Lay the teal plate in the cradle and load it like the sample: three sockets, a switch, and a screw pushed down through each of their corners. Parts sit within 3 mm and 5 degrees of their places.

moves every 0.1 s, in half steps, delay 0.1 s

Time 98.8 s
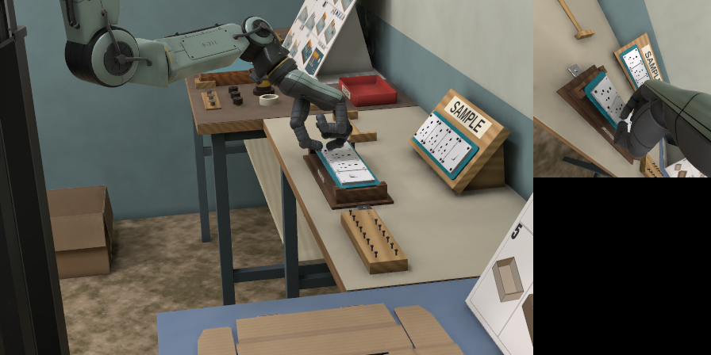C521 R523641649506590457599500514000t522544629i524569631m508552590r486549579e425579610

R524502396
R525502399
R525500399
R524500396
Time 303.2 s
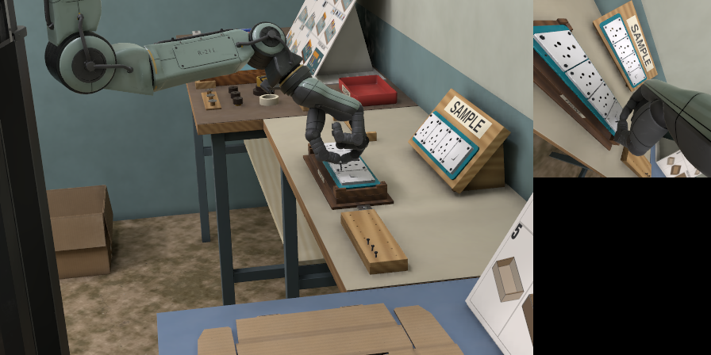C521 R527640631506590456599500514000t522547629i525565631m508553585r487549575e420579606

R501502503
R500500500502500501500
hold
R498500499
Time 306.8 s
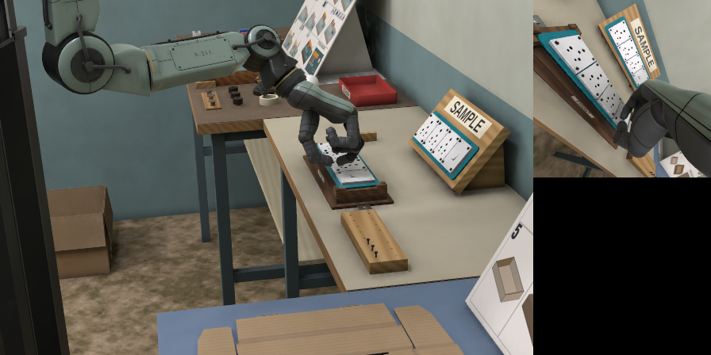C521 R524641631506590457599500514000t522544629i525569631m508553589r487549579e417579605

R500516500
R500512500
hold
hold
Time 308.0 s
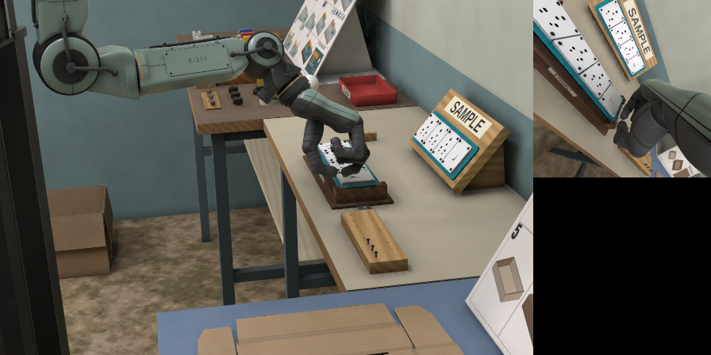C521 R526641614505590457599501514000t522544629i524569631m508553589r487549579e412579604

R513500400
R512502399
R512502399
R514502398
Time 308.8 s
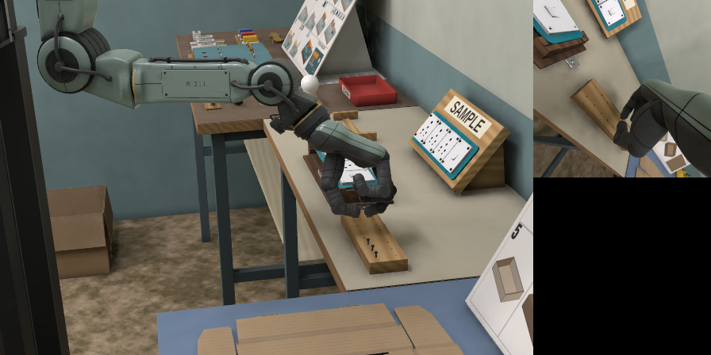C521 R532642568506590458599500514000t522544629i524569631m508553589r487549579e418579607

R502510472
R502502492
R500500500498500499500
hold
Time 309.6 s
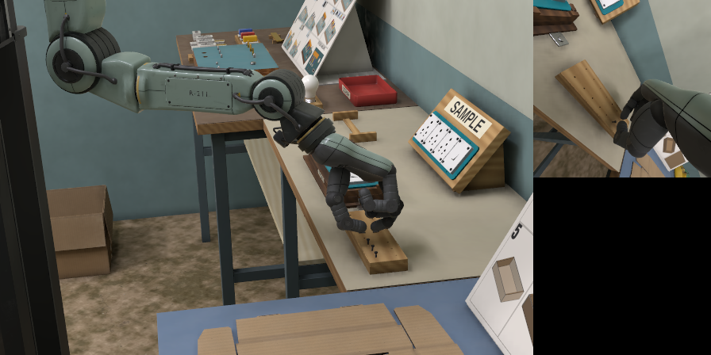C521 R533645563506590457599500514000t522544629i524569631m508553589r487549579e420579607

R500512500
hold
hold
hold
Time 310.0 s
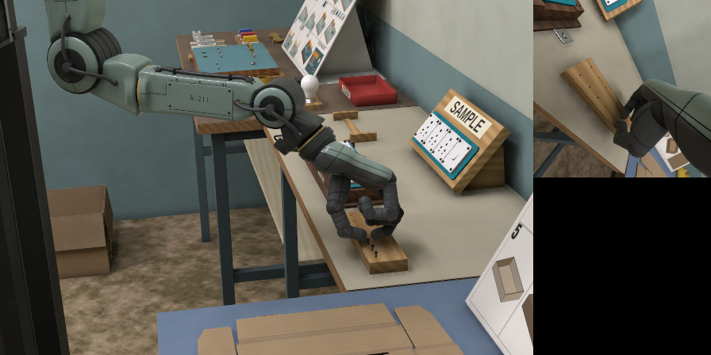C521 R533648563506590457599500514000t522544629i524569631m508553589r487549579e420579607

R499500502
R501500503
hold
hold
hold
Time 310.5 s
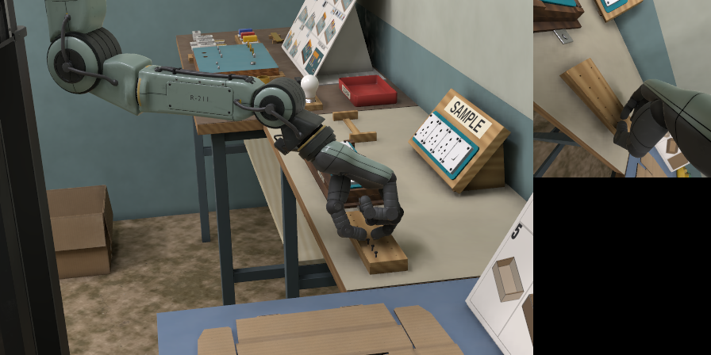C521 R533648563506590457599500514000t522544629i524569631m508553589r487549579e420579607

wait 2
R499500497
hold
R500500500
hold
Rt500502500i500498500
Rt500505500i501494500
hold
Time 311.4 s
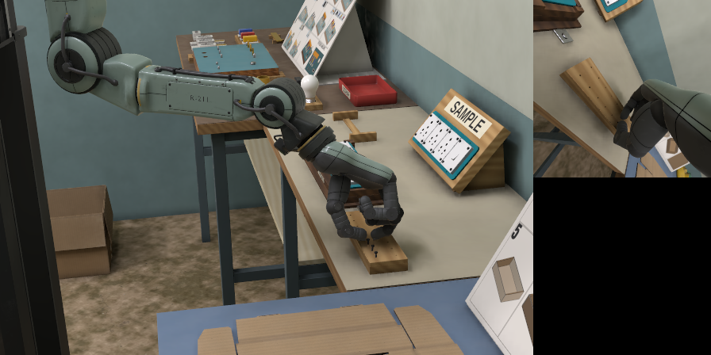C521 R533648563506590457599500514000t522545629i524568631m508553589r487549579e420579607

Rt500504500i501495500
Rt500501498i500499498m500500499
Rm500500497r500500498
R500500500r500500497
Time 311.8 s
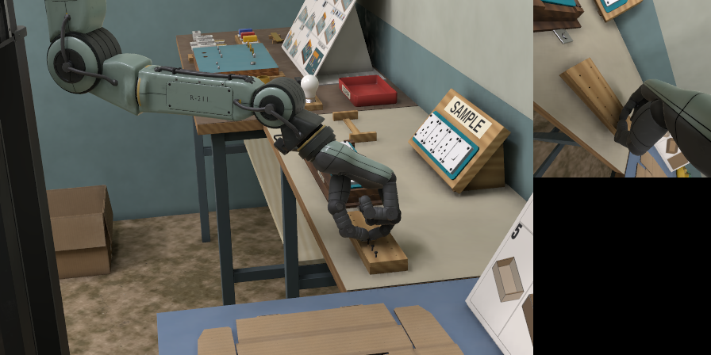C521 R533648563506590457599500514000t522547629i525565631m508553589r487549579e420579607

R500492500m500500497
R499480502
R499466520
R497458543
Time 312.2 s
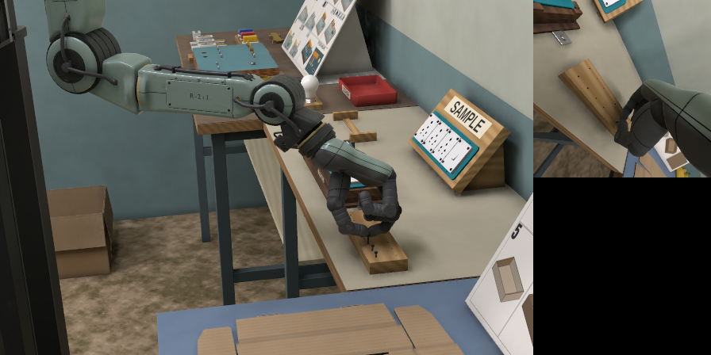C521 R533646563506590457599500514000t522546628i525565630m508553586r487549576e420579607

R495470573
R494488599
R491498609
R492498612
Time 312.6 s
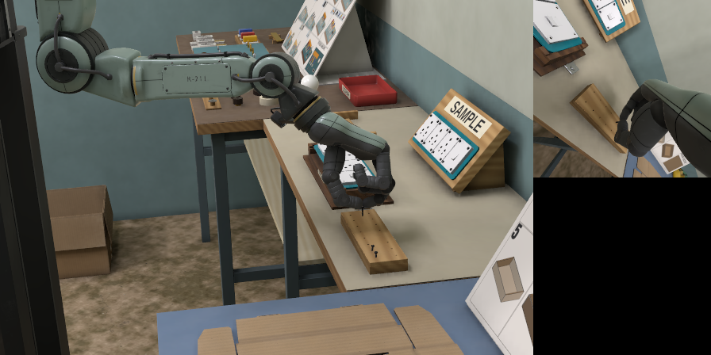C521 R532639581506590456599500514000t522546628i525565630m508553585r487549576e413579607

R492498612
R493498610
R491498609
R492500607
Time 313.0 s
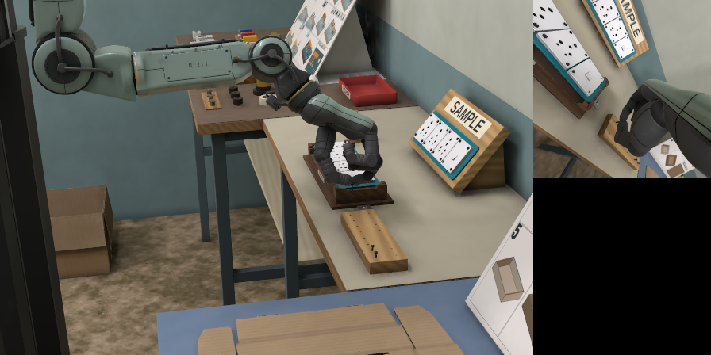C521 R530639602506590456599500514000t522546628i525565630m508553585r487549576e412579605

R494506590
R497512565
R499508535
hold
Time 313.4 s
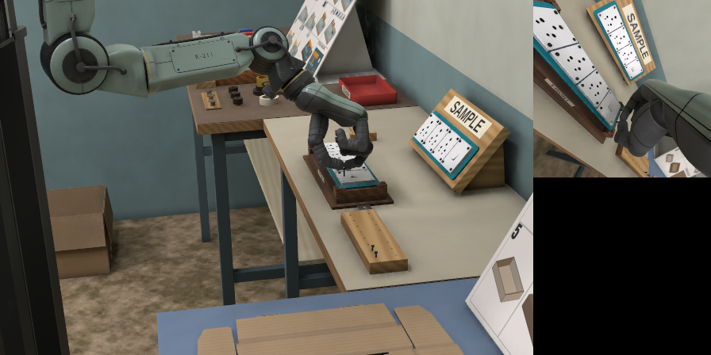C521 R528640622507589456599500514000t522546628i525565630m508553585r487549576e417579605

hold
R499500497502500501500
hold
R500502496
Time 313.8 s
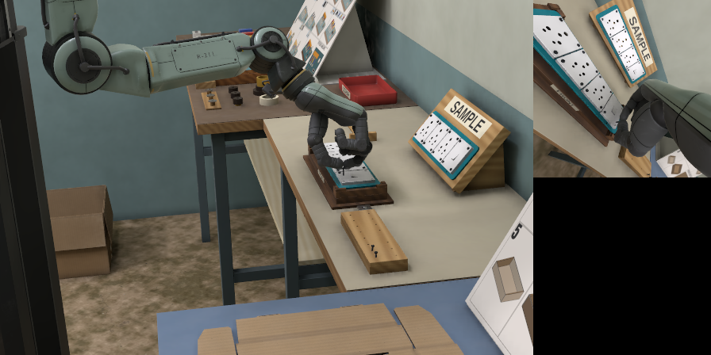C521 R528640623506590457599500514000t522546628i525565630m508553585r487549576e417579605

R500502491
R498502490
R499502493
R500504496
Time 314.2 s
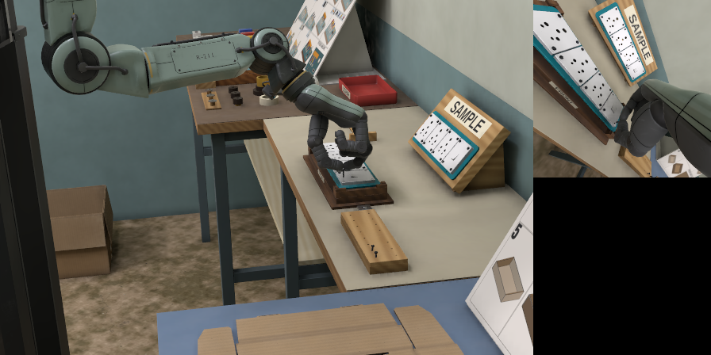C521 R528640621506590457599500514000t522546628i525565630m508553585r487549576e416579605

R501504498
R501504498
R503504499
R501504498
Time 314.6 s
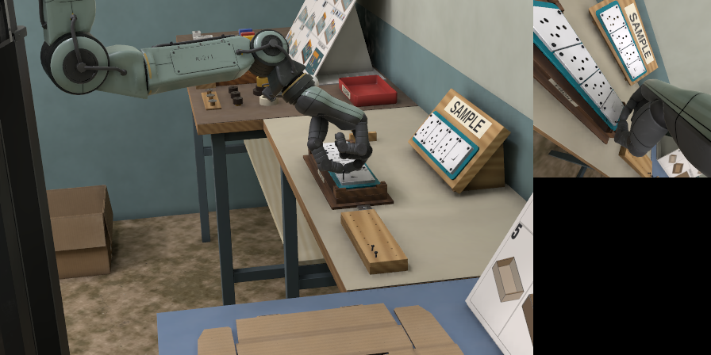C521 R528641621506590457599500514000t522546628i525565630m508553585r487549576e416579605

R501504498
R500506500
R500506500
R501506498
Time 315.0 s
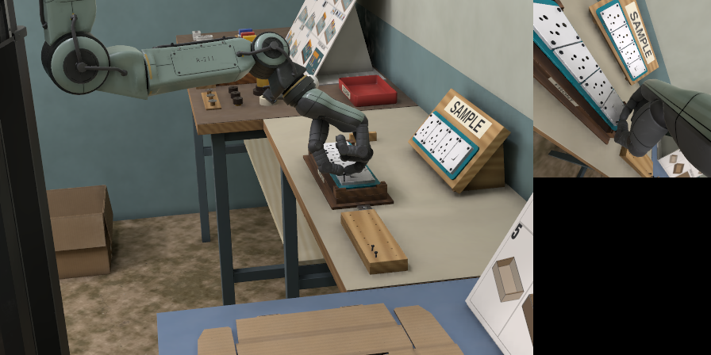C521 R528642621506590457599500514000t522546628i525565630m508553585r487549576e416579605

R501506498
hold
hold
Rt501501500i500500501m500500499r500500499
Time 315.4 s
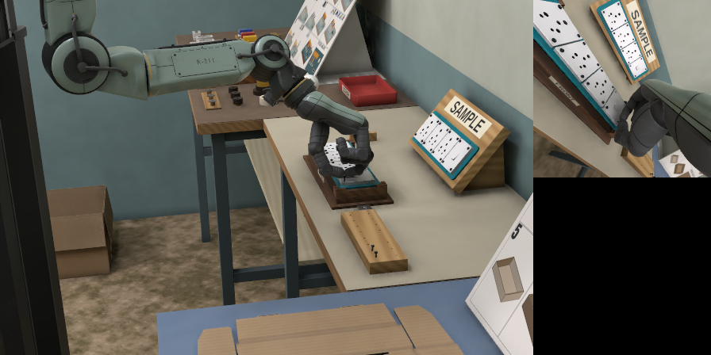C521 R529643621506590457599500514000t522546628i525565630m508553585r487549576e417579605

Ri500500501
Rt500499500i500501500m500500501r500500501
Rm500500501r500500501
Rt500498500i500501499
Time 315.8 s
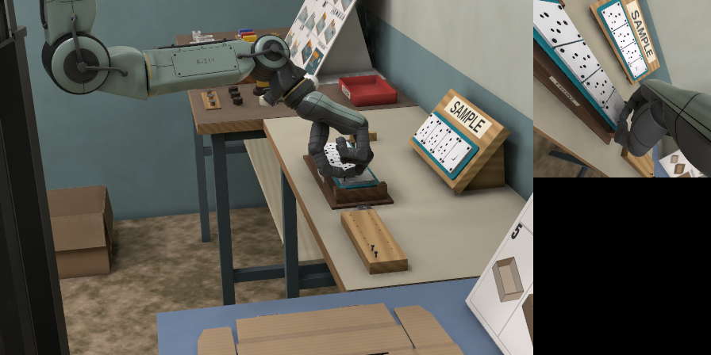C521 R528643621506590457599500514000t522546628i525565630m509553585r487549576e417579605

R500500500t500498500i500503500
Rm500500502r500500502
hold
R500498500i499501500m499500503r500500502
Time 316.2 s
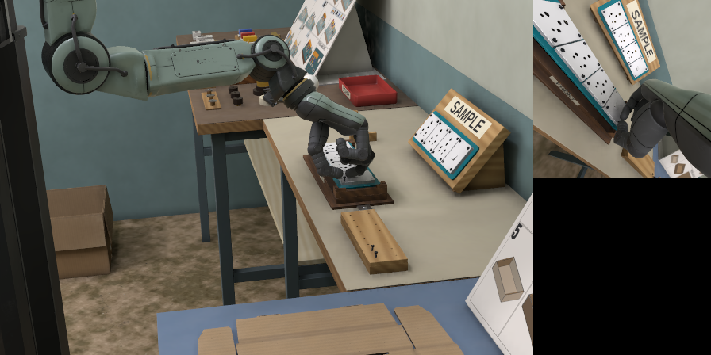C521 R528643621506590457599500514000t522544628i525568630m509553587r487549578e417579605

R500492500r500500502
R500486500
R494488499m500500501
R488494497
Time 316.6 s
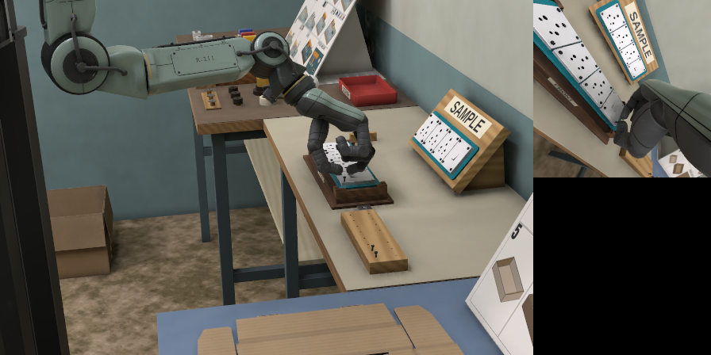C521 R528641621506590457599500514000t522544628i524569630m508553589r487549580e416579605

R486498497
R487502498
R492512498
R496518498
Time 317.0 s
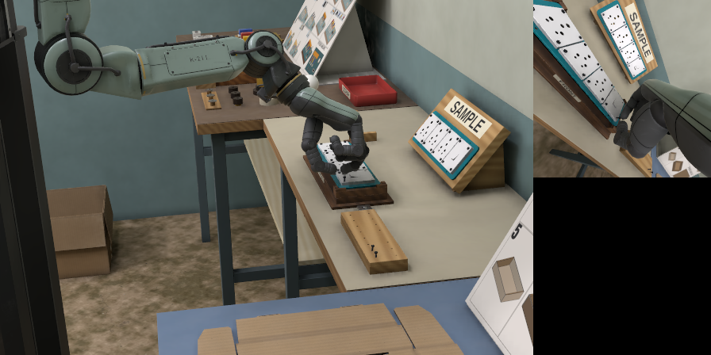C521 R525642620506590457599500514000t522544628i524569630m508553589r487549580e414579604

R500516500
R500512500
R500506500
Ri500501501
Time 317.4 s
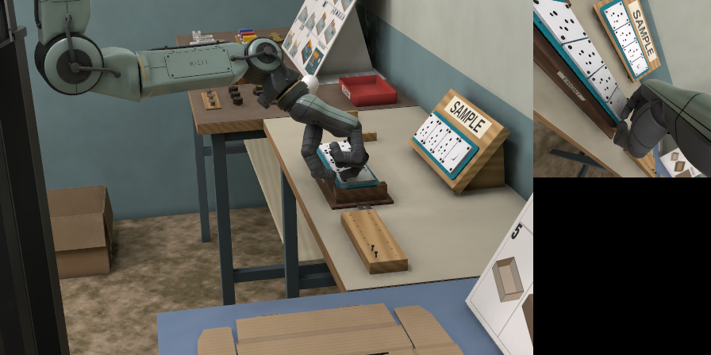C521 R525644620506590457599500514000t522544628i525569630m508553589r487549580e414579604

R498496499
R499488493
R505484467
R509486436
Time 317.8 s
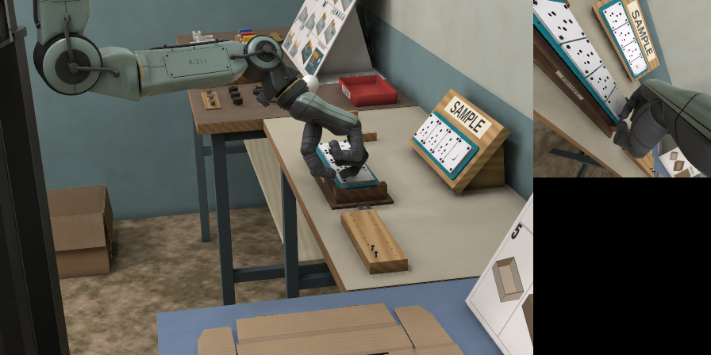C521 R526642617506590457599500514000t522544628i525570631m508553590r487549580e413579604

R513492410
R513498395
R514500389
R514502389
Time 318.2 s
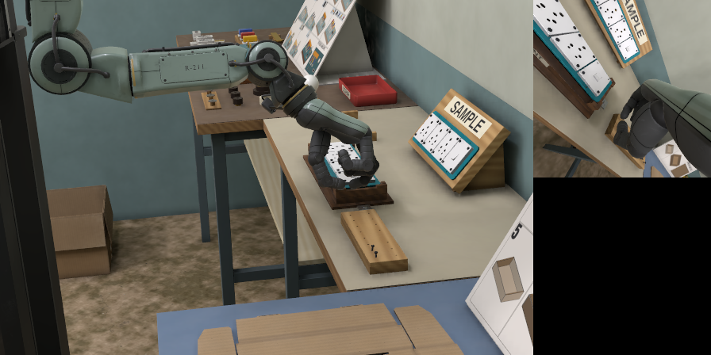C521 R528641598506590458599500514000t522544628i525570631m508553590r487549580e411579605

R514502389
R514502389
R514500389
R514502393
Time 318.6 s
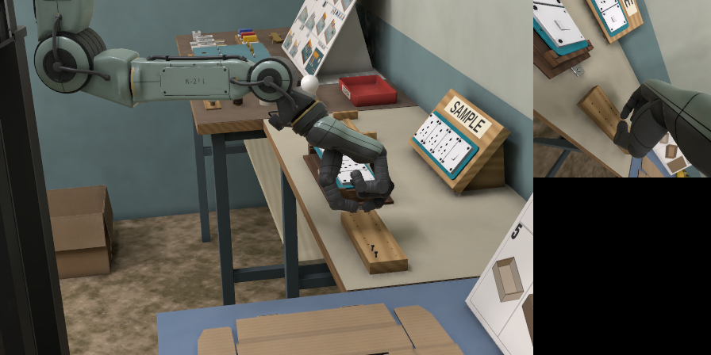C521 R531642574506590458599500514000t522544628i525570631m508553590r487549580e414579608

R512508412
R509514436
R505510467
R500504491
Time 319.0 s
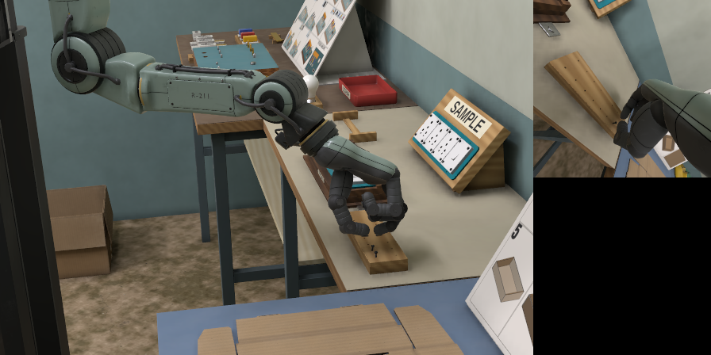C521 R534644557506590458599500514000t522544628i525570631m508553590r487549580e422579606

hold
R499500502498500499500
hold
hold
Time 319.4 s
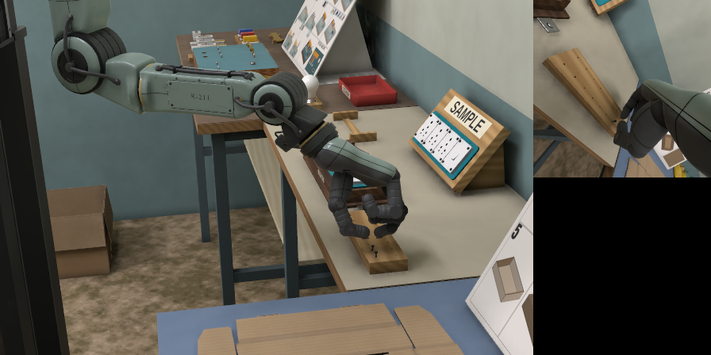C521 R533644557506590457599500514000t522544628i525570631m508553590r487549580e422579606

R502510501
R503518504
R503516504
R502510501
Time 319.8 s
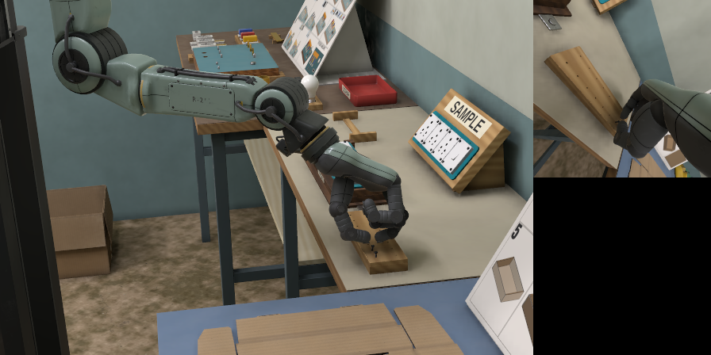C521 R534647557506590457599500514000t522544628i525570631m508553590r487549580e423579606

R500506500
hold
R500500500
hold
Rt500501500i500498500
Rt500505500i500495500
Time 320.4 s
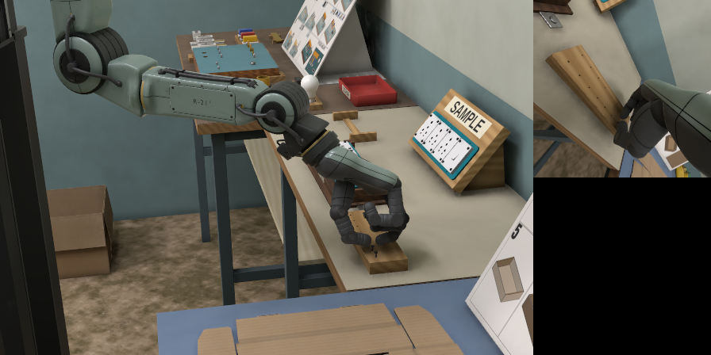C521 R534648557506590457599500514000t522544628i525570631m508553590r487549580e423579605

hold
Ri500495500
Rt501500499i500499499m500500499r500500499
Ri500500499m500500497r500500497
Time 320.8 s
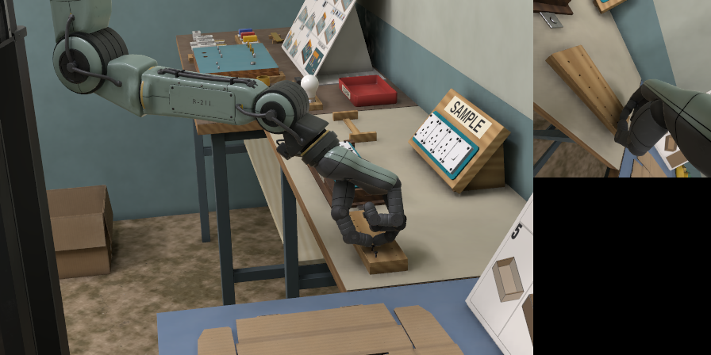C521 R534648557506590457599500514000t522547629i525565631m508553589r487549580e423579605

Rt500502499i500498499m500500497
R500492500m500500497r500500497
R499480502t500502500
R501466516
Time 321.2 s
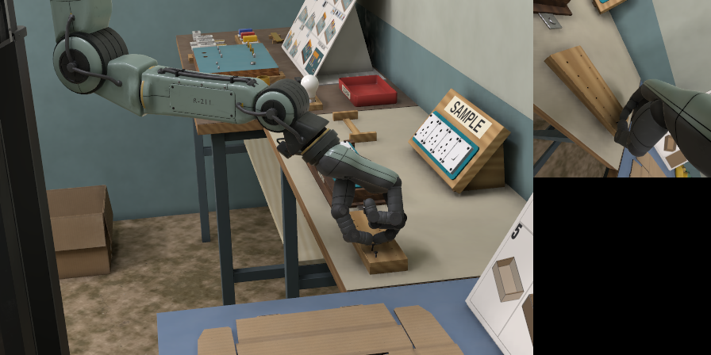C521 R534646557506590457599500514000t522547629i525565631m508553586r487549576e423579606

R503458535m500500499
R504470564
R503490589
R504500600
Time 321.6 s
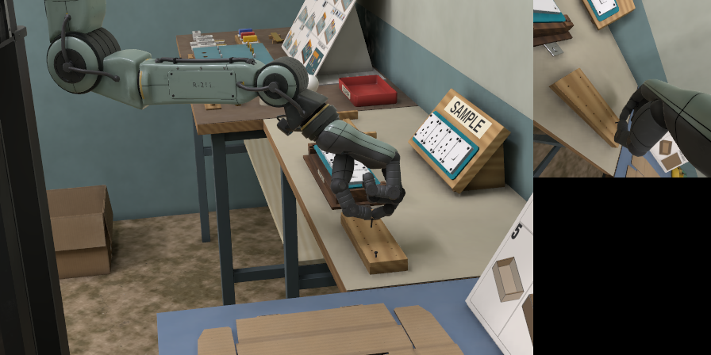C521 R535640567506590456599500514000t522547629i525565631m508553585r487549576e420579607

R506500601
R506498601
R504498600502500501500
R504498600
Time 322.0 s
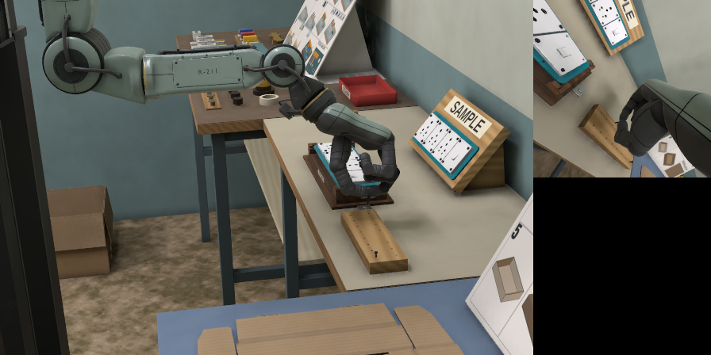C521 R536639592506590456599500514000t522547629i525565631m508553585r487549576e417579606

R504498600
R506498601
R506498601
R504500600
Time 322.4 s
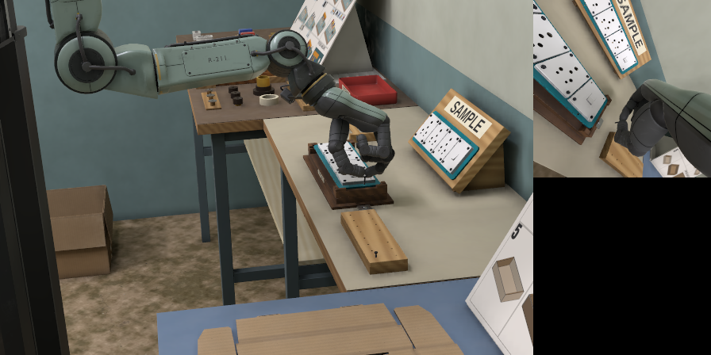C521 R537639615506589456599500514000t522547629i525565631m508553585r487549576e422579607

R504500597
R503506580
R504510555
R502508528
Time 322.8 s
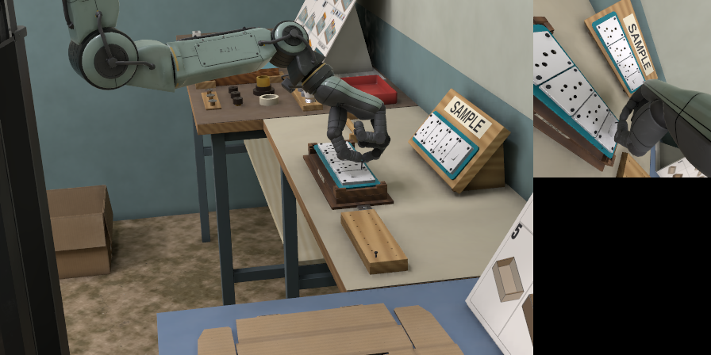C521 R538639631506590456599500514000t522547629i525565631m508553585r487549576e427579610

hold
hold
hold
R504502500
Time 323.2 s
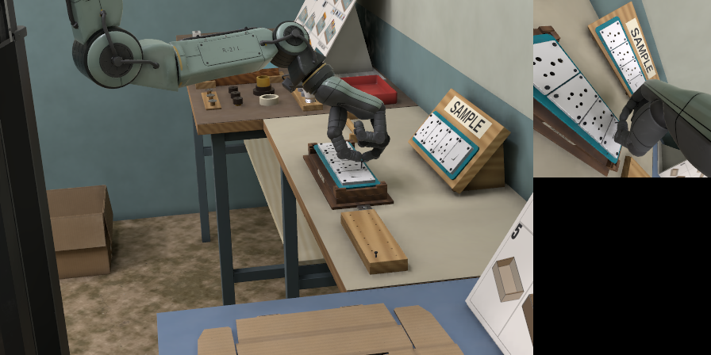C521 R538640633506590456599500514000t522547629i525565631m508553585r487549576e429579611

R511502501
R511502501
R506502501
R504502500
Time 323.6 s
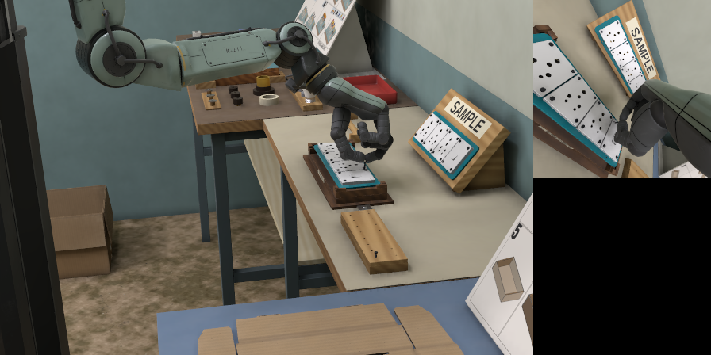C521 R539641633506590456599500514000t522547629i525565631m508553585r487549576e430579611

R503502499
R503504499
hold
R500504500
